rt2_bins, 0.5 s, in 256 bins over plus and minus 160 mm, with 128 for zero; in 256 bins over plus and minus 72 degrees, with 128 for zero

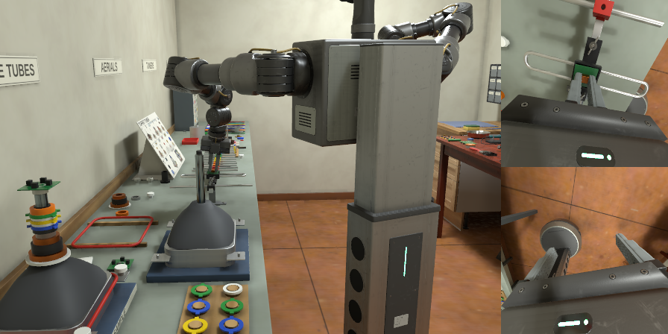R 398 -357 313, 0 0 -100, 11 -99 1, 110. L 593 282 118, 18 8 -98, -33 -93 -14, 13. Base. Camera -1028 754 516, 91 -35 -23, -36 -93 -2

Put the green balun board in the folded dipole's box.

0 128 128 128 128 128 128 0 127 128 125 124 135 128 255 128 128 128
